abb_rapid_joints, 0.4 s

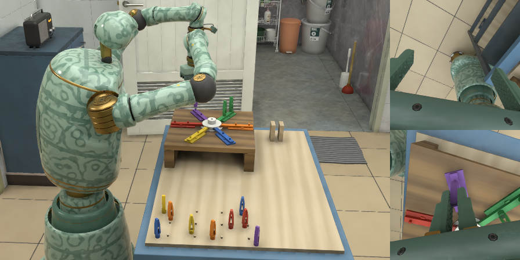R joints 119 9 -78 94 -123 130 -62, 464 12 180, 0 0 -100, 98 22 0, 9. L joints 145 50 -110 94 157 -123 84, 525 298 217, -1 0 -100, 0 -100 0, 110. Torso joints 184. Base. Camera 99 -1628 864, 19 87 -44, 98 -21 1
T_ROB_R: MoveAbsJ [118.7,9.4,-77.5,93.7,-123.4,130.2,-62.4], vmax, fine, tool0;
T_ROB_R: g_MoveTo 9.1;
T_ROB_L: MoveAbsJ [144.7,50.4,-110.3,94.4,157.2,-122.8,84.1], vmax, fine, tool0;
T_ROB_L: g_MoveTo 110.0;
Set_torso [184.1];
Set_base [0.0,0.0,0.0];

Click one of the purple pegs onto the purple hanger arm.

T_ROB_R: MoveAbsJ [117.8,9.7,-77.5,94.3,-123.5,129.2,-62.3], vmax, fine, tool0;
T_ROB_R: g_MoveTo 0.1;
